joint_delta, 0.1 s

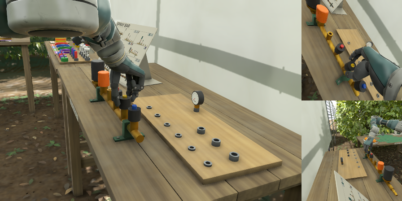R joints 119 65 -125 134 -116 50 -128, 444 -139 106, -1 0 -100, 90 44 -1, 42, tips 15 18 125, 24 75 126, 7 75 125, -10 40 66, -22 39 59. Torso joints 661. Base. Camera 143 -802 369, 48 81 -34, 87 -49 4

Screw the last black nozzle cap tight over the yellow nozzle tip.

R500504500501499502502490t500505500i500494500m500495500r500500500l500500500 B500500500
